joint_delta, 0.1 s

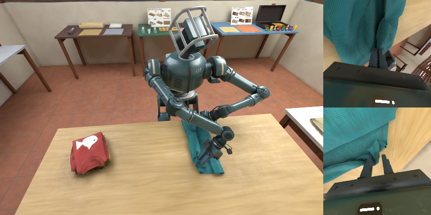R joints 84 -16 -106 46 -114 100 -21, 547 6 50, 25 -56 -79, 95 0 30, 27. L joints 65 53 -90 127 -81 56 43, 261 62 34, -31 -58 -75, -22 -73 65, 3. Torso joints 345. Base. Camera 908 -269 842, -71 9 -70, 12 99 1

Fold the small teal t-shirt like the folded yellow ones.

R516506520519509493503503 L500500500500500500499498
